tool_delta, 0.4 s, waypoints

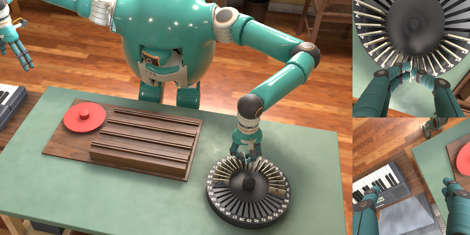R -587 846 1142, 0 100 0, 80 0 -60, 126, tips 0 -75 146, 12 74 147, -12 74 147. L 227 968 778, 7 100 3, -100 7 -6, 0, tips 0 7 144, 12 -7 146, -12 -7 146. Base. Camera 1039, 0 71 70, 100 0 0

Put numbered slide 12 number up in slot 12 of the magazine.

R500500500499500499500i500500500m500500500 L498500501500501500500t500485491i500513493m500513493 B500499500
